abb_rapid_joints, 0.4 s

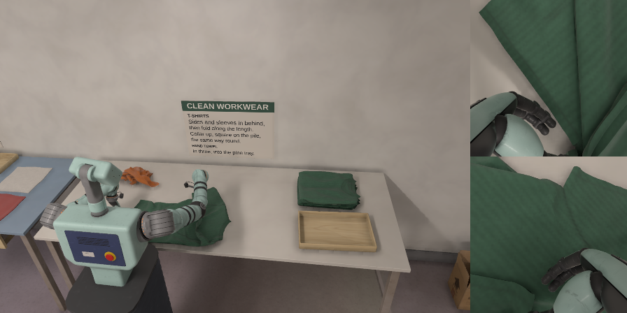R joints 56 23 -21 48 83 -126 59, 535 -237 62, -71 0 -71, 71 0 -71, 36, tips 13 15 104, 18 64 105, 3 64 105. L joints 39 38 -34 89 112 -139 92, 405 223 59, -77 0 -64, -64 0 77, 37, tips 13 -15 105, 18 -64 106, 4 -64 105. Torso joints 292. Base. Camera -969 -780 1449, 82 17 -55, 17 -98 -6
T_ROB_R: MoveAbsJ [56.2,23.3,-20.6,48.3,82.8,-125.7,58.6], vmax, fine, tool0;
T_ROB_R: g_MoveTo 36.4;
T_ROB_R: Set_thumb [12.6,14.8,104.2];
T_ROB_R: Set_index [17.5,63.8,105.3];
T_ROB_R: Set_middle [3.4,63.8,105.0];
T_ROB_L: MoveAbsJ [39.3,38.2,-33.6,89.4,111.8,-139.0,92.1], vmax, fine, tool0;
T_ROB_L: g_MoveTo 36.5;
T_ROB_L: Set_thumb [12.7,-14.7,104.5];
T_ROB_L: Set_index [17.7,-63.7,105.6];
T_ROB_L: Set_middle [3.7,-63.9,105.3];
Set_torso [291.5];
Set_base [0.0,0.0,0.0];

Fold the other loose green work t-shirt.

T_ROB_R: MoveAbsJ [51.5,29.0,-18.4,66.1,80.5,-122.8,60.8], vmax, fine, tool0;
T_ROB_R: g_MoveTo 36.5;
T_ROB_R: Set_thumb [12.6,14.9,104.2];
T_ROB_R: Set_index [17.4,64.1,105.5];
T_ROB_R: Set_middle [3.3,64.8,105.1];
T_ROB_L: MoveAbsJ [39.8,39.4,-27.5,96.1,105.6,-137.9,90.9], vmax, fine, tool0;
T_ROB_L: g_MoveTo 36.6;
T_ROB_L: Set_thumb [12.6,-14.8,104.5];
T_ROB_L: Set_index [17.9,-63.9,105.8];
T_ROB_L: Set_middle [3.6,-64.3,105.4];
Set_base [0.2,0.0,0.0];
